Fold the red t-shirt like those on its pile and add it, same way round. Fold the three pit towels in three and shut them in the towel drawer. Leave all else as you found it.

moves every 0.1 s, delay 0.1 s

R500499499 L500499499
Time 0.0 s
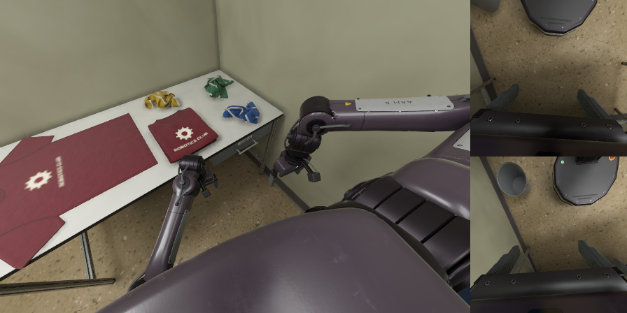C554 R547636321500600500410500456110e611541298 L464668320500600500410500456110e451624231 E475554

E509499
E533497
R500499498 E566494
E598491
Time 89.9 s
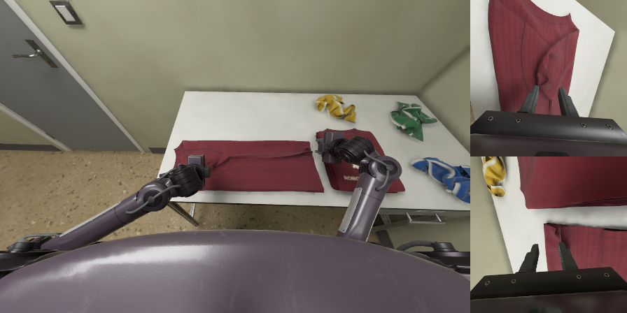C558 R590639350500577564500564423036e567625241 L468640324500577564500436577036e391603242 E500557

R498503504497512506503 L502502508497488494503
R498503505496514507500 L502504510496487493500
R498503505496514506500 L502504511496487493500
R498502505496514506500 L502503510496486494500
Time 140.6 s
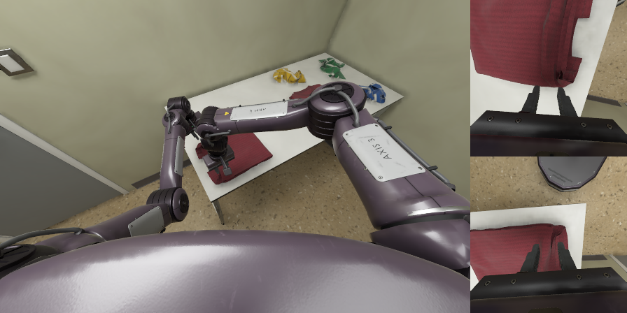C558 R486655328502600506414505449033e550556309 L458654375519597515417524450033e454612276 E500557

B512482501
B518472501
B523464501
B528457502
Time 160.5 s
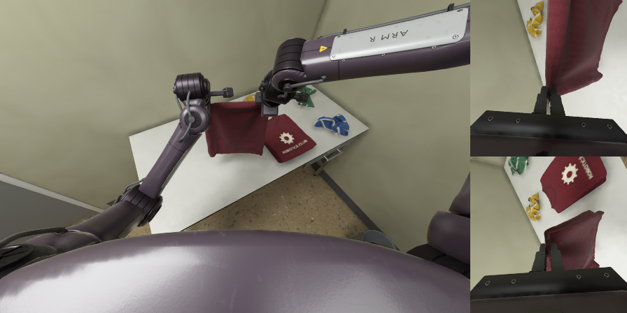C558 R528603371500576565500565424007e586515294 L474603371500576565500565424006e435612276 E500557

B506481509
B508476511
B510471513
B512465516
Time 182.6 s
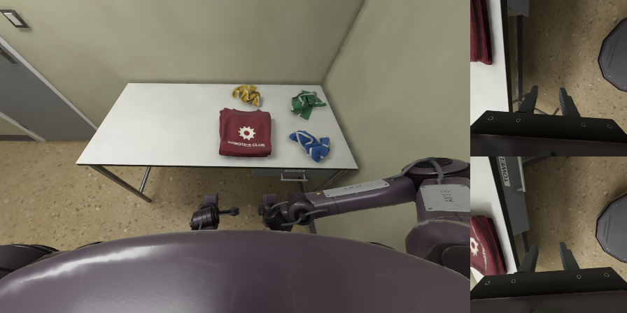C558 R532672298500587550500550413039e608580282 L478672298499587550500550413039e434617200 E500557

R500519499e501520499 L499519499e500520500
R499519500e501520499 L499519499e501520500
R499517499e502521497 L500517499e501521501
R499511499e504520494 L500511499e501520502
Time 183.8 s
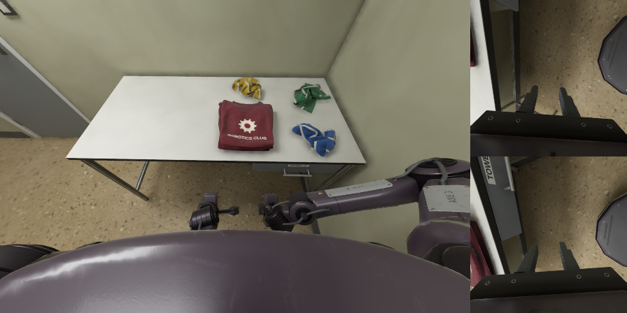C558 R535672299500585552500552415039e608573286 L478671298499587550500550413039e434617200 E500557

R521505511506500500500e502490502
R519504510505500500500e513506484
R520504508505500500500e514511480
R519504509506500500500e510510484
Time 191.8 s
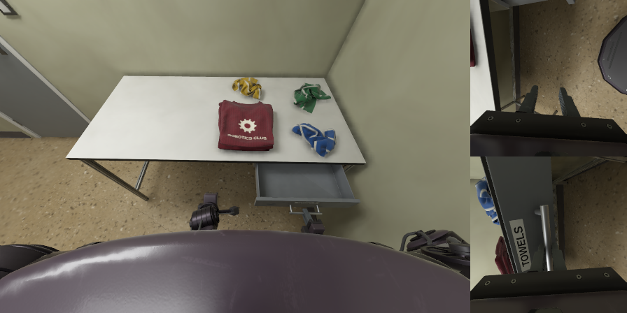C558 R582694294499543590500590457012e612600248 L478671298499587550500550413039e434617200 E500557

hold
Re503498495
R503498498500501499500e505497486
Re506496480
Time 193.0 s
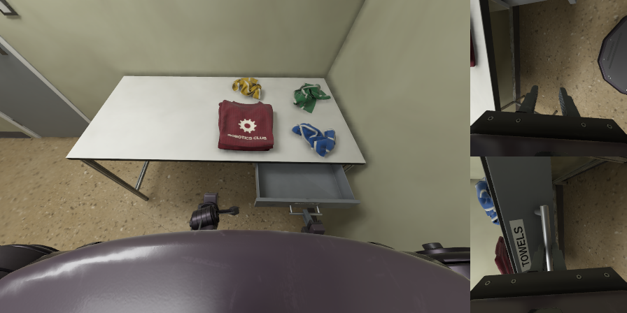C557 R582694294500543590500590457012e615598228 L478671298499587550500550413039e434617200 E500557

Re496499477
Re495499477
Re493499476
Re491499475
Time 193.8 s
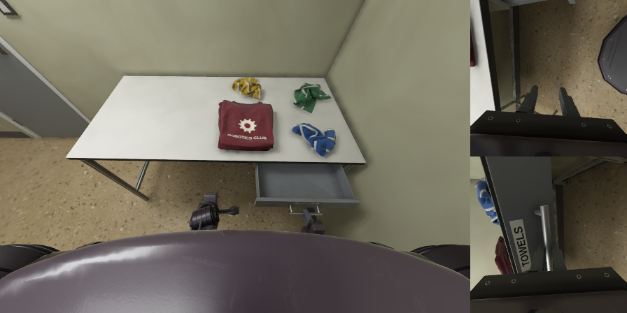C557 R582694294499543590500590457012e609598208 L478671298499587550500550413039e434617200 E500557

Re482501476
Re480502476
Re478502477
Re476503478
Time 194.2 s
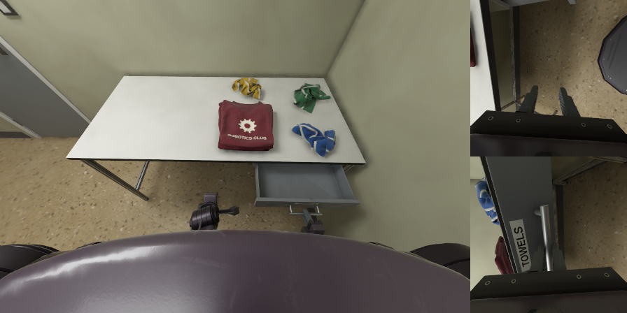C557 R582694294499543590500590457012e602598198 L478671298499587550500550413039e434617200 E500557

Re474503480
Re472504482
Re476503486
hold
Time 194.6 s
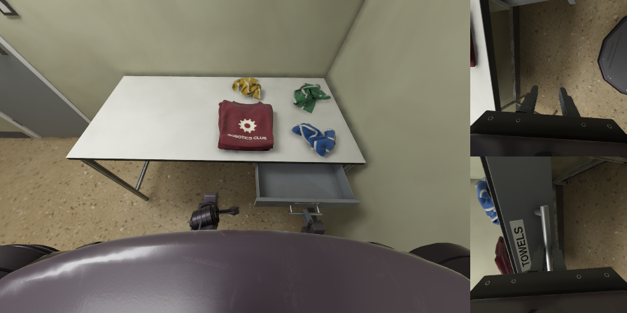C557 R582694294499543590500590457012e589600189 L478671298499587550500550413039e434617200 E500557

hold
hold
R502498498
R502498496
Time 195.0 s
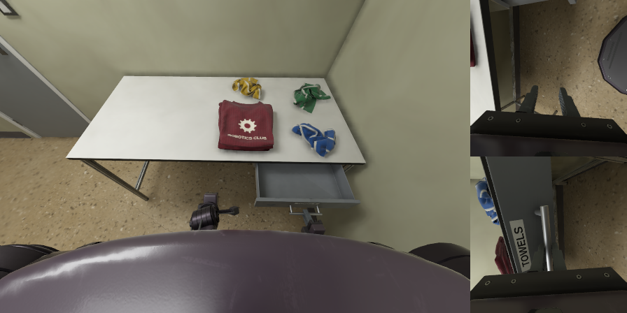C557 R582694294499543590500590457012e588600188 L478671298499587550500550413039e434617200 E500557

R502498493
R502498492
R502498493
R502498493
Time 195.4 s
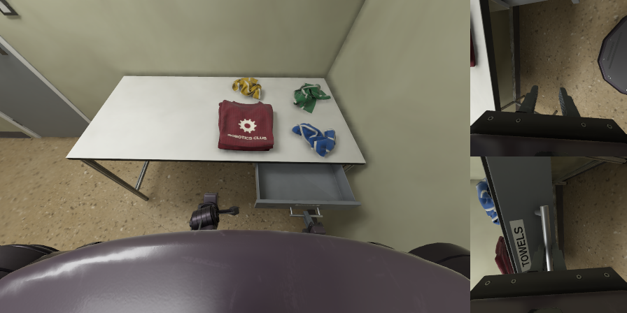C557 R582694291499543590500590457012e588599187 L478671298499587550500550413039e434617200 E500557

R502498493
R502498493
R502498493
R502498493500502499500
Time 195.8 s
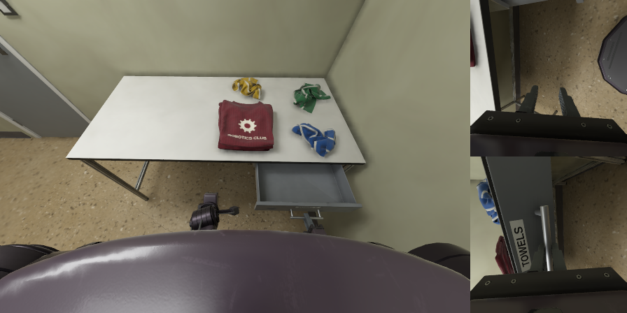C557 R582694289499543590500590457012e588598186 L478671298499587550500550413039e434617200 E500557

R502498493
R502498493501502500500
R502498493501502500500
R502498493
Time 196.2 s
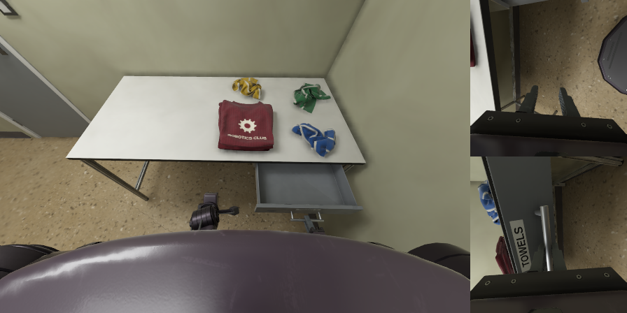C557 R582694286501543590499590457012e587597185 L478671298499587550500550413039e434617200 E500557

R502498493
R502498493
R501498493
R501498493
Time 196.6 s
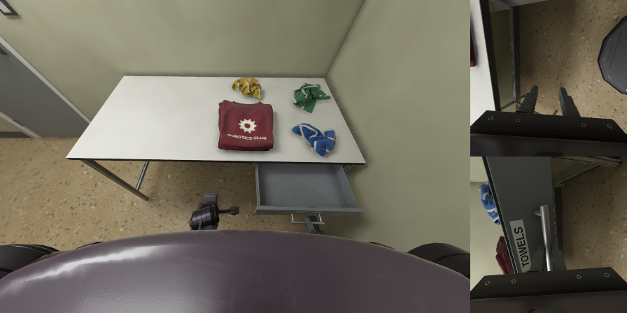C557 R582694284501543590499590457012e587596184 L478671298499587550500550413039e434617200 E500557

R501498493
R501498494
R501498493
R501498493
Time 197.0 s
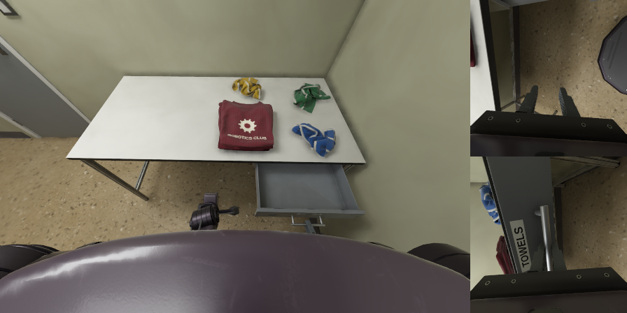C557 R582694282501543590499590457012e587596183 L478671298499587550500550413039e434617200 E500557

R501498493
R501498493
R501498493
R501498493
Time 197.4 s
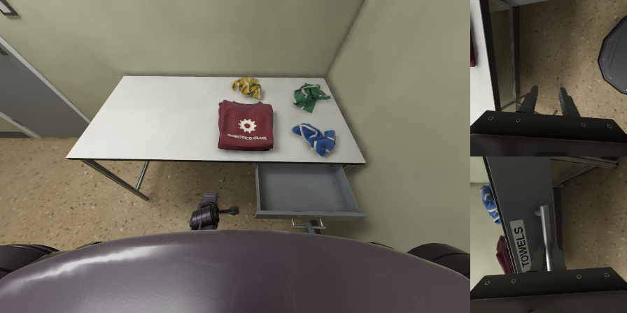C557 R582694279501543590499590457012e586595182 L478671298499587550500550413039e434617200 E500557

R501499493
R501499493
R501499492
R501499492500502500500
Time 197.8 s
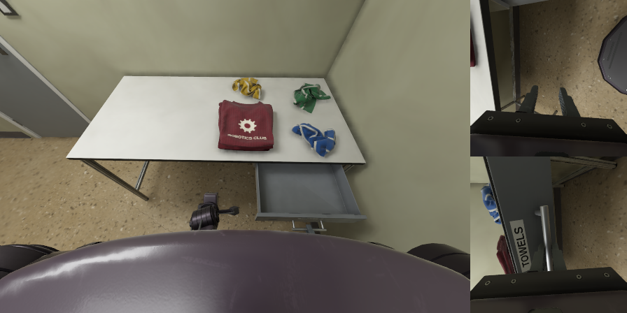C557 R582694276501543590499590457012e586594181 L478671298499587550500550413039e434617200 E500557

R501499493
R501498493
R501498493
R501498493
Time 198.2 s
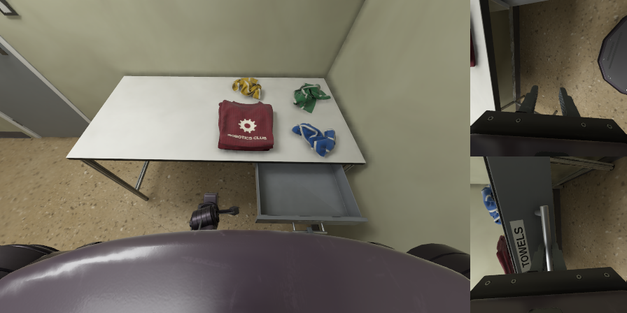C557 R582694274502543590499590457012e586593180 L478671298499587550500550413039e434617200 E500557

R501499493
R501499493
R501499492
R501499492
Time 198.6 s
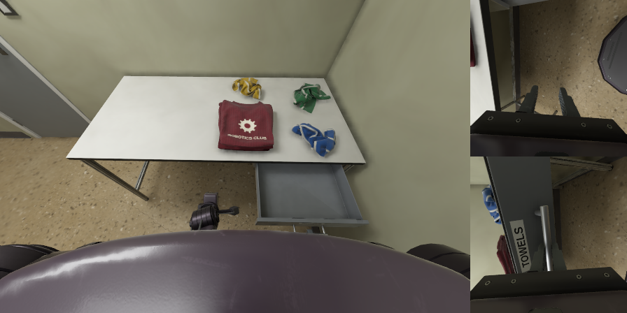C557 R582694271502543590499590457012e585592179 L478671298499587550500550413039e434617200 E500557

R501499493
R501499493
R501499493
R501499493
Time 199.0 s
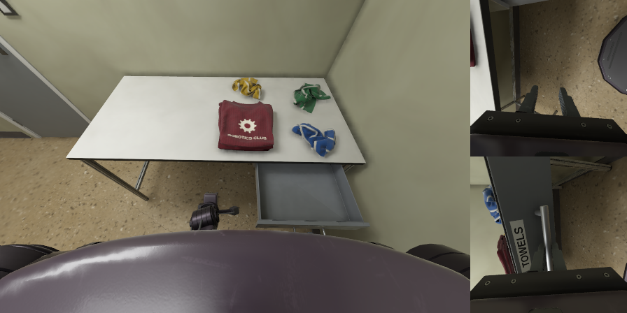C557 R582694269502543590499590457012e585591179 L478671298499587550500550413039e434617200 E500557

R500499492
R500499492
R500499493
R500499493
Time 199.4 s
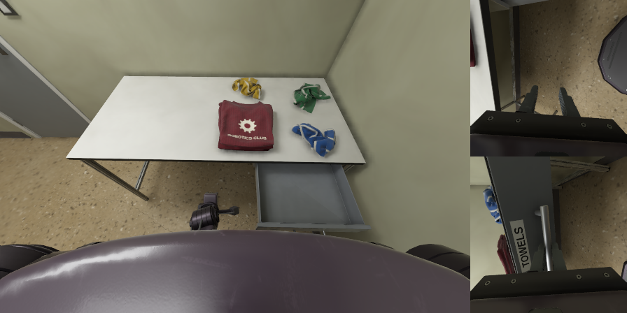C557 R582694267502543590499590457012e585590178 L478671298499587550500550413039e434617201 E500557

R500499493
R500499493
R500499494
hold
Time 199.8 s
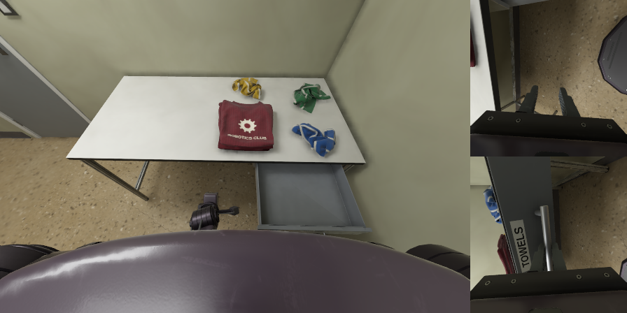C557 R582694264502543590499590457012e584590177 L478671298499587550500550413039e434617201 E500557

hold
R500499498500501500532
hold
hold
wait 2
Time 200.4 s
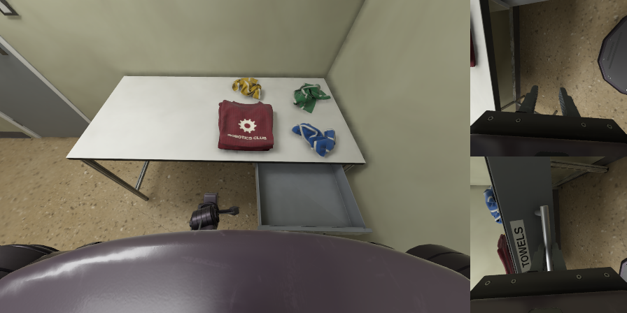C557 R582694264502543590499590457019e584590177 L478671298499587550500550413039e434617201 E500557

hold
hold
R499495491
R499488477
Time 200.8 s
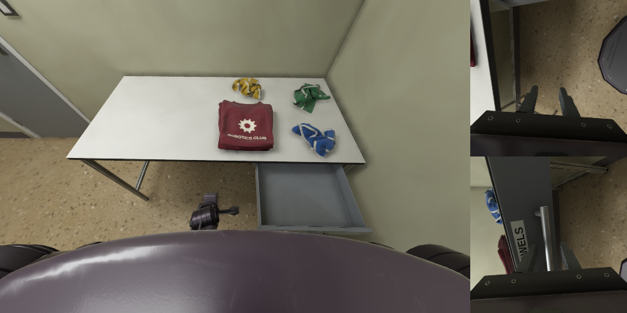C557 R582693262503543590499590457044e584588176 L478671298499587550500550413039e434617201 E500557

R497485477499499500500e522481500
R498483487497499500500e549484518
R501482495496499500500e553485526
R501482497495500500500e544486527
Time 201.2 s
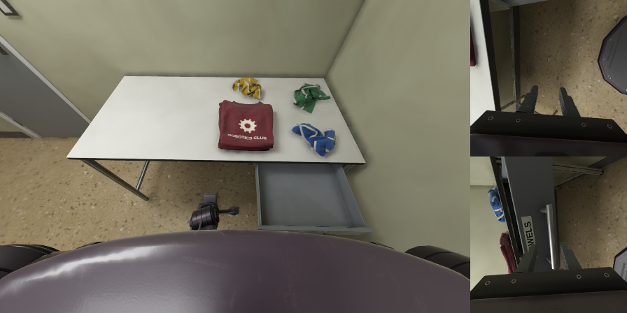C557 R582685256501547588499588453044e600580182 L478671298499587550500550413039e434617201 E500557

R499477499493499500500e547482536
R499469500491498501500e553476550
R500467506490499501500e547475555
R500469516491500500500e535478553
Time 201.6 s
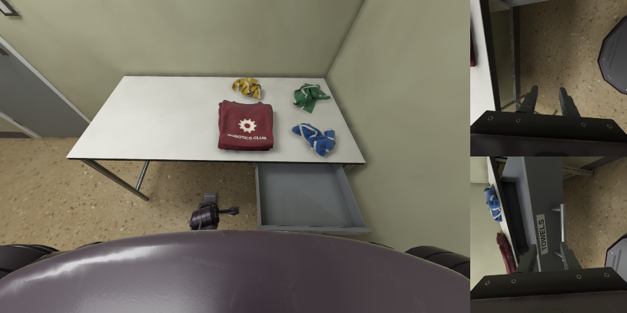C557 R582675255499557582500582443044e616573196 L478671298499587550500550413039e434617201 E500557

R499470522492500500500e527478552
R498470523492500500500e522477556
R498470522492500500500e516476558
R499470522492500500500
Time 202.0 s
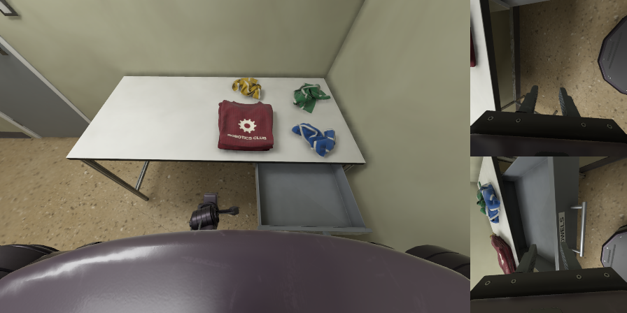C557 R582662264500567574499574433044e629563220 L478671298499587550500550413039e434617201 E500557

R500474523493500500500
R502478526494500499500e499465546 Le500500499
R505485531495500499500e495461535
R508491535497500500500
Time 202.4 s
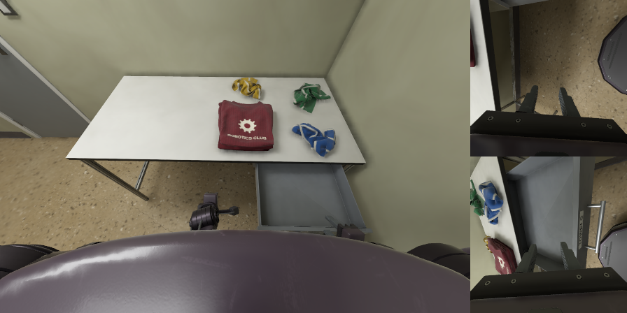C558 R583651275500575566500566425044e631549244 L478671298499587550500550413039e434617200 E500557

R508496535497500500500
R508496535497500500500
R508496536497499500500
R508496536496499500500
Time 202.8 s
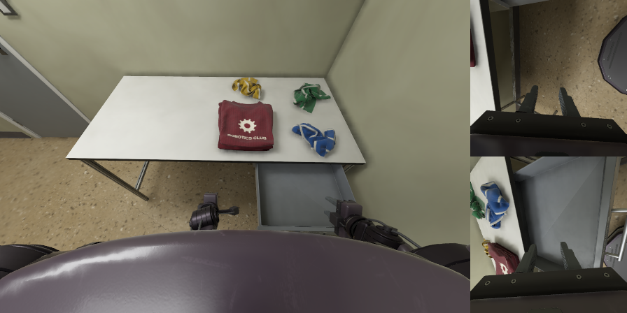C558 R587649294500578562500562422044e625529258 L478671298499587550500550413039e434617200 E500557

R508496535496500500500e484471515
R508495535496500500500e485477512
R508495535496500500500e488483509
R509495536497501500500e491488507
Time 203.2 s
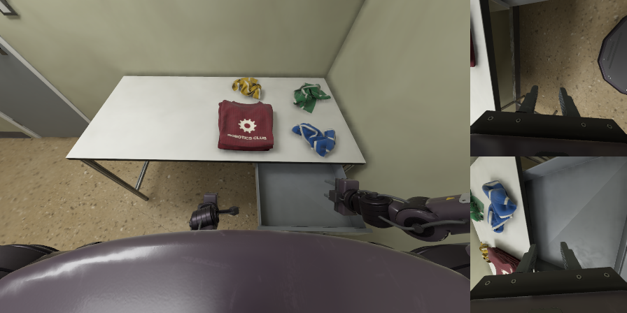C558 R591648308500581558500558419044e620521262 L478671298499587550500550413039e434617200 E500557

R509496535497501500500e493493507
R509496535496500500500e493496509
R508495535496500500500e494498510
R508495536497500500500e494500512
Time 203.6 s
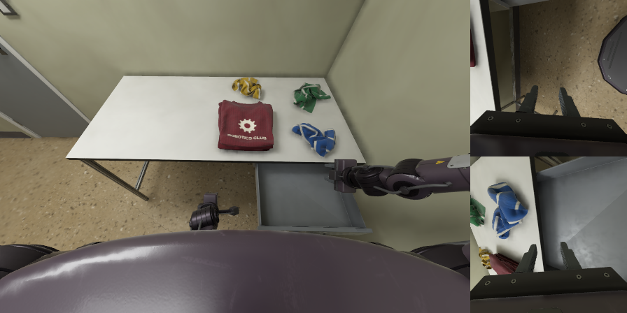C558 R595646326500585553500553415044e616517266 L478671298499587550500550413039e434617200 E500557

R508496536497500500500e493501515
R508495535497500500500e492502516
R508495535497500500500e496507512
R508495536497500500500e499511510
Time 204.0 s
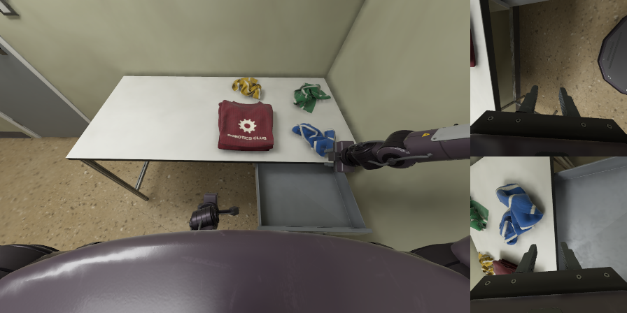C558 R599645342500587549500549413044e613518272 L478671298499587550500550413039e434617200 E500557

R509495535496500500500
R509495535497500500500
R508495536497500500500e492511519
R508495535497499500500e493514518
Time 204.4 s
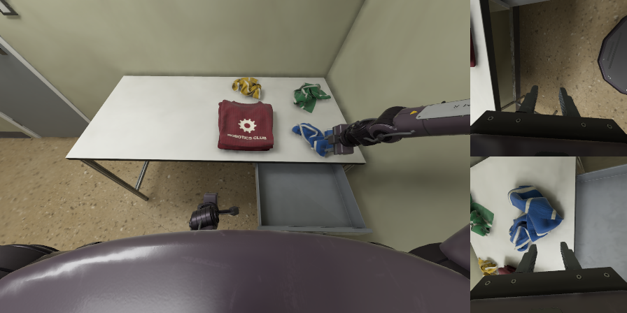C558 R603643357500589545499545411044e611521277 L478670297499587550500550413039e434617200 E500557

R506496524498500500500e494510513
R502498509e497506507
hold
hold
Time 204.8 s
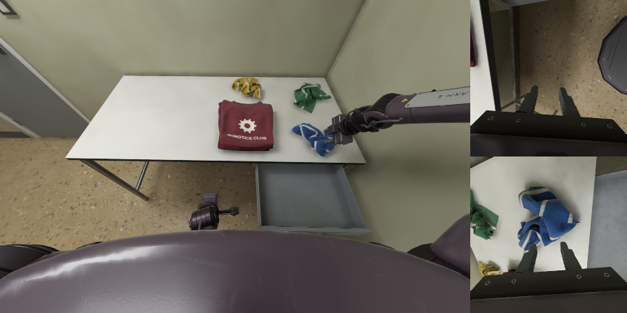C558 R605643365499591542499542409044e609525282 L478671297499587550500550413039e434617199 E500557

hold
hold
R499498499 L499499500
R499493499e499494502 L499494499e501495501
